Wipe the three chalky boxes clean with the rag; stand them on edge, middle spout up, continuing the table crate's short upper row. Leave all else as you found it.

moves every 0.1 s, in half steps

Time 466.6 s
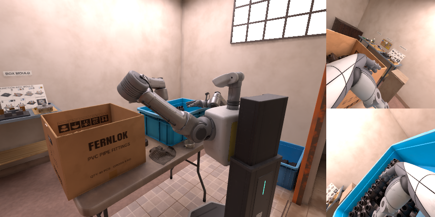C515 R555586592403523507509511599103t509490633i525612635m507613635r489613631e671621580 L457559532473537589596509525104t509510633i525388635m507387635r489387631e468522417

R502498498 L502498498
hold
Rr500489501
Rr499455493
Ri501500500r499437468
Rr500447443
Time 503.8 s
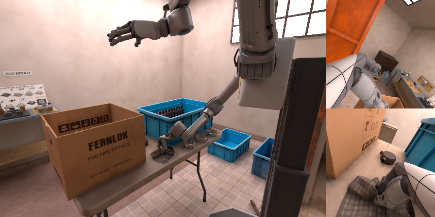C515 R494648502480597484438500578003t516534636i527552635m507556637r489543571e594577534 L461477424428537559566508575104t509510633i525388635m507387635r489387631e534440335

R502478502t502518494i497493497m499491496r500500499
R502452502t504532488i495487495m498485492r500500497
R502426502t506542481i494483492m497480488e496482528
R506408499t506542481r500500497e491478533
R513400483500498500500t505541481r500500497e489482525
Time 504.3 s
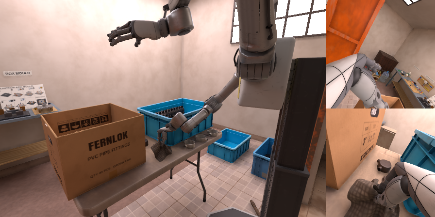C515 R495630501479597484438500578001t516536636i525552635m508555637r489543567e594574540 L461477424428537559566508575104t509510633i525388635m507387635r489387631e534440335

R527410465502496498500t505541481r500500497e490488512
R555446451503492493500t505541481r500501497e504500501
R581490449504488489500t505540481r500501497e523512501
R596522479501486487500t505541481r500501497e547514520
R602538519497486488500t505541481r500501497e571508544
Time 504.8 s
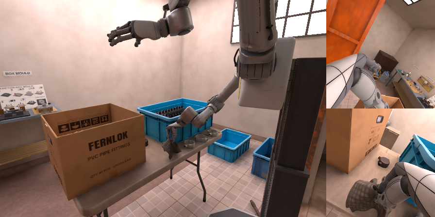C515 R513624493488598484431503572001t516536635i525552635m508555637r489544563e599575543 L461477424428537559566508575104t509510633i525388635m507387635r489387631e534440335

R599536550490490492500t505541481e591500562
R595530569485496495500t505541481r500501498e608490571
R591520580478502501500t505541481r500502499e621478574
R588512585473508506500t505541481e628466572
R587504587473512508500t505541481e633458563
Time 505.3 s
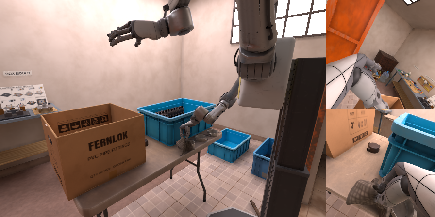C515 R538630513487593466431516571001t516536636i525552635m508555637r489547560e630571562 L461477424428537559566508575104t509510633i525388635m507387635r489387631e534440335

R585498588473514508500t505541481e632448553
R585492588477514509500t505541481e624442542
R584486586486514509500t505541481e616436534
R582480584495512507500t505541481e602432527
R581476581503508503500t505541481e589430522
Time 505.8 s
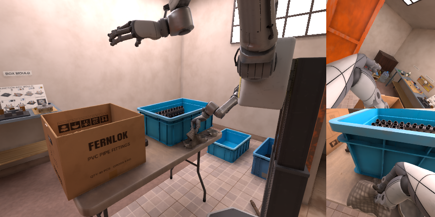C515 R560626536476587456439521576001t516536636i525552635m508555637r489547560e663554573 L461477425428537559566509575104t509510633i525388635m507387635r489387631e534440335

R580472577513506501500t505541481e578430518
R579468571522504499500t505541481e566432512
R575468561528500496500t505541481e553436509
R566472551530498496500t505541481e542446505
R553480537527498494500t505541481
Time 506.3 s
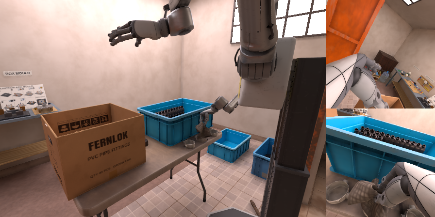C515 R580619554477595477440505580001t516536635i525552635m508555637r489547560e681536577 L461477425428537559566509575104t509510633i525388635m507387635r489387631e534440335

R538488524521500495500t505541481
R521494514512500497500t505541481
Rt505541481i494482491
Rt505541481
Rt505541481
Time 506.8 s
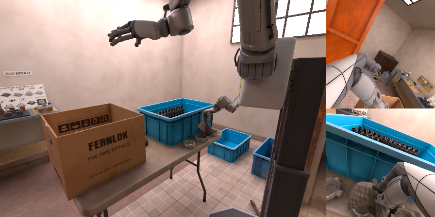C515 R584618557479596484439500580001t516536635i526552635m508555637r489547560e684533577 L461477425428537559566509575104t509510633i525388635m507387635r489387631e534440335

Rt505541481
Rt505541481i493483492m497480488
Rt505541481
Rt505541481
Rt505541481i493484492
Rt505541481
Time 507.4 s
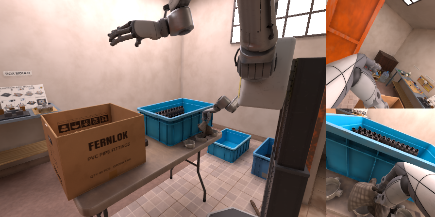C515 R584618557479596484439500580000t516537635i526552635m507554637r489547560e684533577 L461477425428537559566509575104t509510633i525388635m507387635r489387631e534440335

Rt505541481
Rt505540481i494482491
Rt505540481
Rt505540481
Rt505540481
R504500501t505540481
R517500511t505540481
R534500525t505540481
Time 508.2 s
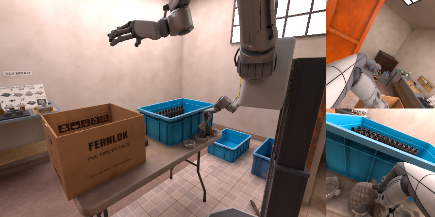C515 R586618559479596484439500580000t516537635i525553635m507555637r489547560e685531577 L461477425428537559566509575104t509510633i525388635m507387635r489387631e534440335

R552500540t505540481
R564502549502500500500t505540481e533436501
R572502556t505540481e531432499
R570504558t505540481e529442494
R563522552t505540481e526470488
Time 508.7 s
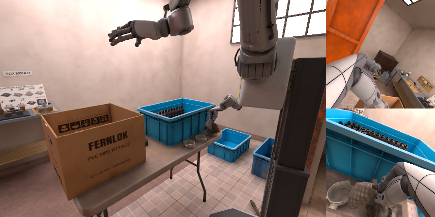C515 R604619574479597485439500579000t516537635i525553635m507555637r489547560e694515576 L461477425428537559566509575104t509510633i525388635m507387635r489387631e534440335

R550542540t505540481
R531560522t505540481
R512570508t505540481
R502570500t505540481
R500562498t505540481e494560483
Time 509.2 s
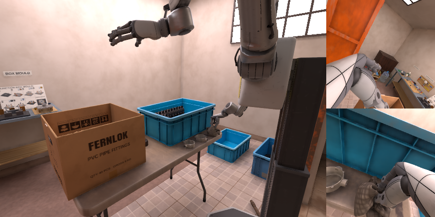C515 R609637578479596484439500580000t516537635i525553635m507555637r489547560e698527570 L462477425428537559566509575104t509510633i525388635m507387635r489387631e534439335

R500548498t505540481
R502536498t505540481
R502530498t505540481
R502526498t505540481
R502516500t505540481
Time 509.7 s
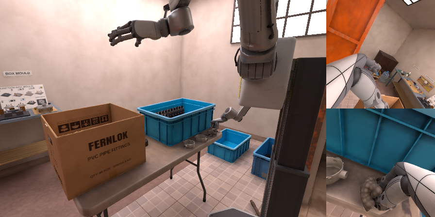C515 R609646578479597484439500579000t516537635i525553635m507554637r489547560e697537566 L462477425428537559566509575104t509510633i525388635m507387635r489387631e534440335

Rt505540481
Rt505540481
Rt505540481
R502502500500500500500t505540481
Rt505540481
R503504505t505540481
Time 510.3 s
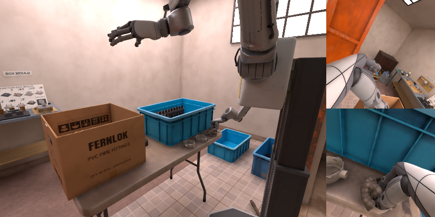C515 R609647578479597485439499579000t516537635i525553635m507554637r489547560e697538566 L461477424428537559566509575104t509510633i525388635m507387635r489387631e534439335

R506506519t505540481
R495510515t505540481
R467510489t505540481
R475506469t505540481
R525504464t505540481
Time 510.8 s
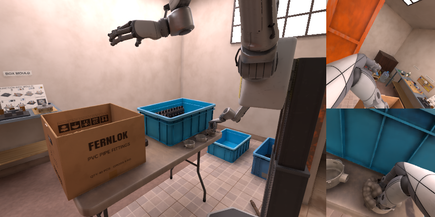C515 R605647578479597485439499579000t516537635i525553635m506554636r489547560e694539567 L461477424428537559566509575104t509510633i525388635m507387635r489387631e534439335

R549508491t505540481
R525512538t505540481
R487516544t505540481
R455516502t505540481
R466512466t505540481
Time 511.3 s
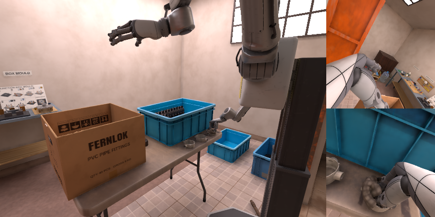C515 R606647580479597485439499579000t516537635i525553635m506554636r489547560e695540566 L462476424428537559566508575104t509510633i525388635m507387635r489387631e534439335

R522508462t505540481
R550508487t505540481
R528514533t505540481
R487518544t505540481
R456516504t505540481
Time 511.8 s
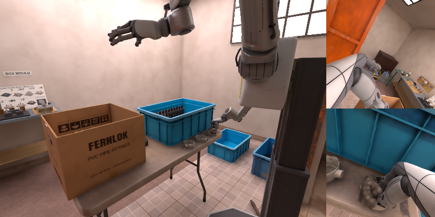C515 R609647582479597485439499579000t516537635i525553635m506553636r489547560e697540564 L462476423428537559566508575104t509510633i525388635m507387635r489387631e534439335

R466512468t505540481
R520508461t505540481
R550510485t505540481
R528514533t505540481
R491518541t505540481
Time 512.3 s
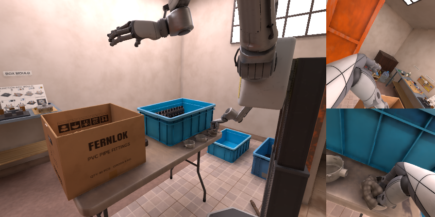C515 R610647580479597485439499579000t516537635i525553635m506554636r489547560e698540563 L461477424428537559566508575104t509510633i525388635m507387635r489387631e534439335

R457516501t505540481
R466512468t505540481
R522508462t505540481
R552510486t505540481
R530514532t505540481
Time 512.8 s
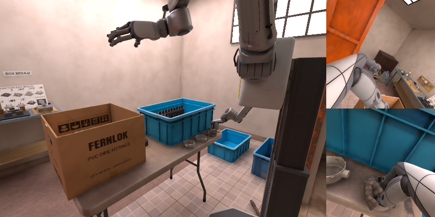C515 R609647578479597485439499579000t516537635i525553635m506554636r489547560e699540562 L461477425428537559566508575104t509510633i525388635m507387635r489387631e534439336

R491518541t505540481
R455518502t505540481
R466512466t505540481
R522508460t505540481
R552510486t505540481
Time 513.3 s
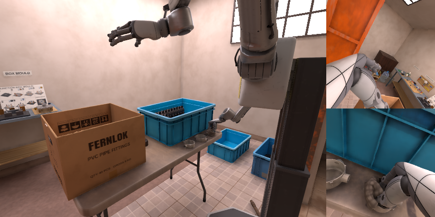C515 R606647577479597485439499579000t516537635i525553635m506554636r489547560e697541563 L461477425428537559566508575104t509510633i525388635m507387635r489387631e534439335

R530514534t505540481
R489518541t505540481
R457518501t505540481
R468512468t505540481
R522508460t505540481
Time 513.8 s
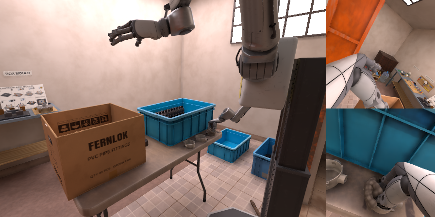C515 R604647579479597485439499579000t516537635i525553635m506554636r489547560e696542564 L462477424428537559566508575104t509510633i525388635m507387635r489387631e534439335

R550510487t505540481
R528514533t505540481
R491518541t505540481
R457516501t505540481
R468512466t505540481
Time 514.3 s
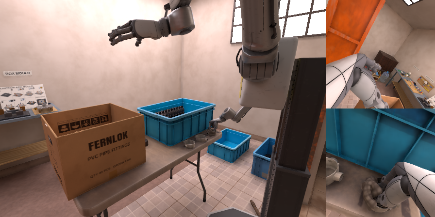C515 R606647581479597485439499579000t516537635i525553635m506553636r489547560e696542563 L462476423428537559566508575104t509510633i525388635m507387635r489387631e534439335

R522510462t505540481
R550510487t505540481
R530514532t505540481
R491518541t505540481
R457518501t505540481
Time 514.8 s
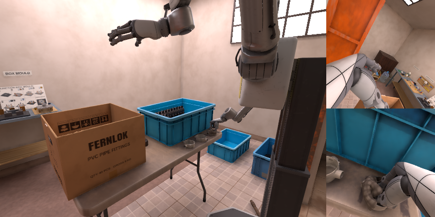C515 R609647582479597485439499579000t516537635i525553635m506553636r489547560e699542562 L462476423428537559566508575104t509510633i525388635m507387635r489387631e534439335

R466512468t505540481
R522510460t505540481
R552510486t505540481
R530514532t505540481
R489518543t505540481
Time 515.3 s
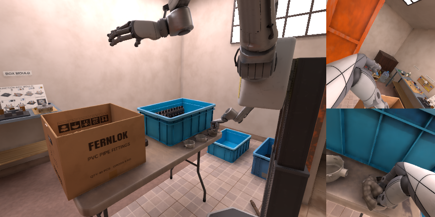C515 R610647580479597485439499579000t516537635i525553635m506553636r489547560e700542560 L461477424428537559566508575104t509510633i525388635m507387635r489387631e534439335

R456518504t505540481
R468514468t505540481
R522508460t505540481
R552510486t505540481
R530514532t505540481
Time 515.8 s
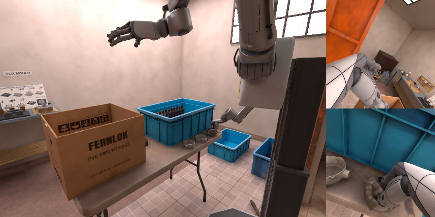C515 R609647577479597485439500579000t516537635i525553635m506554636r489547560e701542559 L461477425428537559566508575104t509510633i525388635m507387635r489387631e534439335

R493518542t505540481
R466518505t505540481
R470514476t505540481
R498510482t505540481
R520510496t505540481
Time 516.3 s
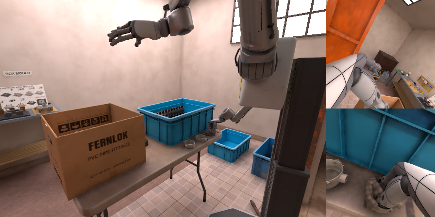C515 R605647579479597485439499579000t516537635i525553635m506554636r489547560e698543561 L461477425428537559566508575104t509510633i525388635m507387635r489387631e534439335

R520510500t505540481
Rt505540481
Rt505540481
Rt505540481
Rt505540481
